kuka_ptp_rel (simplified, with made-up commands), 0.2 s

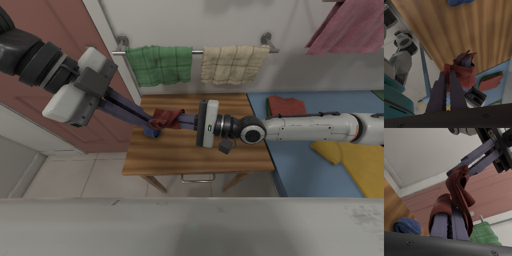R joints 72 44 -102 122 92 11 94, 382 96 1026, 21 98 -6, 50 -5 87, 4. L joints 70 59 -47 134 105 -83 149, 333 110 1064, 8 -54 -84, 96 -19 21, 7. Torso joints 371. Base. Head 0 56. Camera 141 0 1328, 56 0 -83, 0 -100 0

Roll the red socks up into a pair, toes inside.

R: PTP_REL {A1 -0.01, A2 0.00, A3 0.01, A4 0.03, A5 0.14, A6 -0.01, A7 -0.16}
R: GRIP(0.0)
L: PTP_REL {A1 -0.39, A2 -0.16, A3 -0.98, A4 1.53, A5 -2.89, A6 0.34, A7 0.74}
L: GRIP(5.5)
